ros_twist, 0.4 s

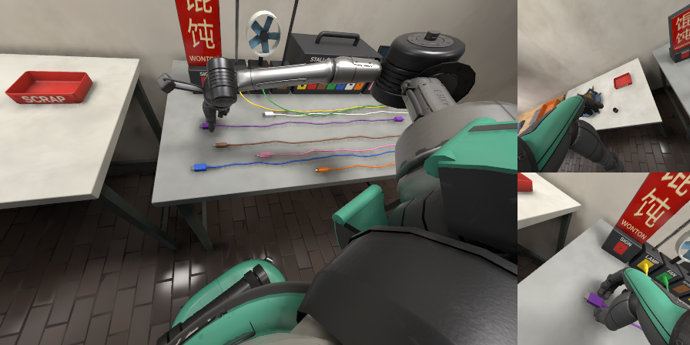R 559 -194 15, 7 9 -99, 91 -40 3, 23, tips 15 28 124, 23 66 125, 7 65 125, -10 40 66, -22 39 60. L 410 259 439, 0 0 -100, -100 0 0, 96, tips 15 12 123, 21 -106 124, 4 -106 125, -13 -107 122, -28 -104 102. Base. Head -34 46. Camera 155 -46 384, 41 -39 -82, -55 -82 12

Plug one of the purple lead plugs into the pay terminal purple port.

right_twist: {linear: {x: 0.000, y: 0.000, z: 0.000}, angular: {x: 0.00, y: 0.00, z: 0.00}}
right_gripper: {position: 0.000}
right_thumb: {thumb_x: -0.001, thumb_y: 0.013, thumb_z: 0.001}
right_index: {index_x: 0.000, index_y: -0.013, index_z: 0.000}
right_middle: {middle_x: 0.000, middle_y: -0.017, middle_z: -0.001}
right_ring: {ring_x: 0.000, ring_y: 0.000, ring_z: 0.000}
right_little: {little_x: 0.000, little_y: 0.000, little_z: 0.000}
left_twist: {linear: {x: 0.000, y: 0.000, z: 0.000}, angular: {x: 0.00, y: 0.00, z: 0.00}}
left_gripper: {position: 0.096}
left_thumb: {thumb_x: 0.000, thumb_y: 0.000, thumb_z: 0.000}
left_index: {index_x: 0.000, index_y: 0.000, index_z: 0.000}
left_middle: {middle_x: 0.000, middle_y: 0.000, middle_z: 0.000}
left_ring: {ring_x: 0.000, ring_y: 0.000, ring_z: 0.000}
left_little: {little_x: 0.000, little_y: 0.000, little_z: 0.000}
cmd_vel: {linear: {x: 0.000, y: 0.000}, angular: {z: 0.000}}
head: {pan: 0.00, tilt: 0.00}
